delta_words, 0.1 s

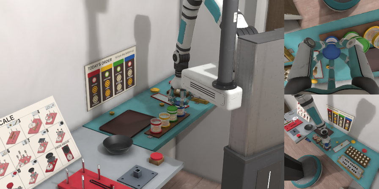R 192 890 1960, 0 100 0, -98 0 22, 49, tips 0 -33 146, 31 -10 146, 19 26 146, -19 26 146, -31 -10 146. Base. Camera 971, 0 40 92, 100 1 0

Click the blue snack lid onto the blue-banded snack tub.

R down 9 near 1 close 15t500509497i486504495m492489495r508489495l513505494
